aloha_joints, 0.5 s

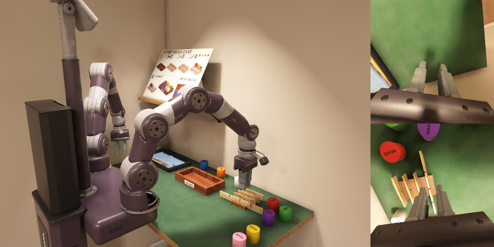R joints 15 17 33 77 0 52 -109, 474 -295 110, 0 1 -100, -100 -8 0, 21. L joints 44 20 -4 132 4 31 12, 287 393 102, 3 -3 -100, -86 51 -4, 27. Torso joints 584. Base. Camera -346 -913 613, 62 75 -24, 77 -64 0
[0.763, 0.354, -0.068, 2.309, 0.077, 0.545, 0.208, 0.29, 0.254, 0.301, 0.585, 1.345, 0.007, 0.915, -1.910, 0.22, 0.584, 0.000, 0.000, 0.000]

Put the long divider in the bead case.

[0.763, 0.330, -0.064, 2.298, 0.073, 0.575, 0.213, 0.29, 0.288, 0.445, 0.508, 1.343, 0.006, 0.851, -1.944, 0.19, 0.576, 0.000, 0.000, 0.000]
